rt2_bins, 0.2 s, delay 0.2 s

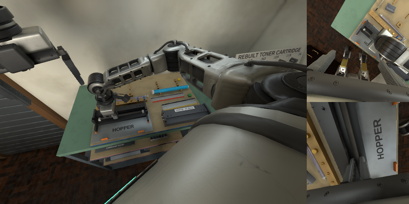R 435 -60 51, 0 0 -100, -90 43 0, 11. L 402 38 317, 0 0 -100, 0 -100 0, 110. Base. Head -38 51. Camera 100 -46 498, 50 -38 -78, -61 -79 0

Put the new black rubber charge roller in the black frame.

0 128 128 128 129 128 128 195 128 128 128 128 128 128 0 128 128 128 128 128
